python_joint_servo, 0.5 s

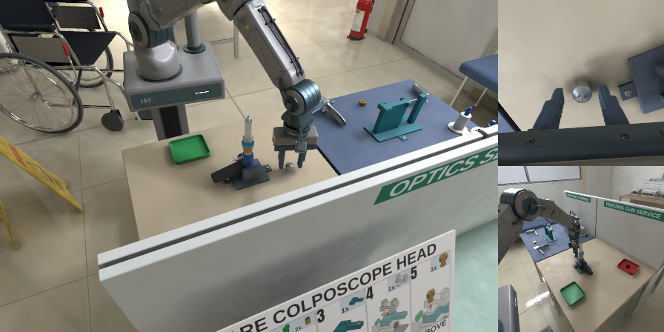R joints -31 51 -2 78 2 52 -140, 591 312 29, -1 0 -100, -19 -98 1, 44. Torso joints 485. Base. Camera 1160 16 676, -66 20 -72, 28 96 1
arm.servo_j([-0.548, 0.898, -0.028, 1.353, 0.028, 0.899, -2.436])
arm.gripper.move(0.044)
torso.move(0.485)
base.move(0.000, 0.000, 0.000)

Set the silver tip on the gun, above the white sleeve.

arm.servo_j([-0.544, 0.914, -0.024, 1.357, 0.025, 0.878, -2.435])
arm.gripper.move(0.004)
